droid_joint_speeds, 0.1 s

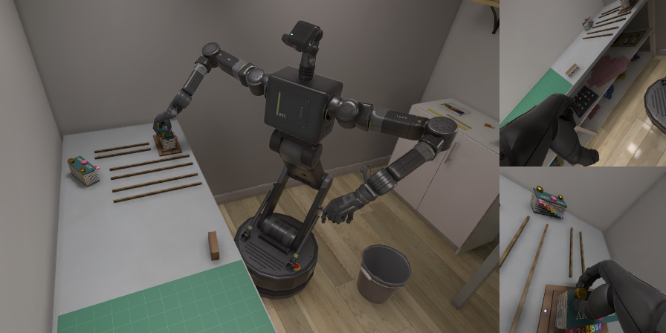R joints 58 104 -84 116 43 -57 92, 303 -579 918, 0 0 -100, 56 -83 0, 17, tips 15 31 125, 24 63 125, 7 64 125, -10 43 56, -22 42 51. L joints 43 100 -59 118 115 -42 -44, 327 377 967, 0 0 -100, -64 77 0, 52, tips 15 -1 124, 15 -93 125, 6 -44 74, -9 -40 66, -21 -39 60. Torso joints 337. Base. Camera 1196 576 1811, -66 -45 -61, -60 80 6

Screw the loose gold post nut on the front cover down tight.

[0.09, -0.62, 0.23, -0.38, 0.47, -1.55, 1.49, 0.97, 0.000, 0.000, 0.000, 0.000, 0.000, 0.000, 0.000, 0.000, 0.000, 0.000, 0.000, 0.000, 0.000, 0.000, 0.000, 0.00, 0.01, 0.00, 0.00, 0.01, 0.00, -0.01, 0.45, 0.000, 0.000, 0.000, 0.000, 0.000, 0.000, 0.000, 0.000, 0.000, 0.000, 0.000, 0.000, 0.000, 0.000, 0.000, 0.000, 0.000, 0.000, 0.00]
